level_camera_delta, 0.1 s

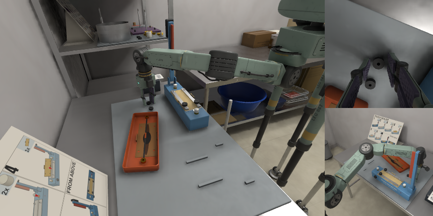R -104 450 759, 0 100 0, 81 0 59, 36. Base. Camera 1281, -3 55 84, 100 6 0

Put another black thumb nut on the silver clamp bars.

R500500500500500501464
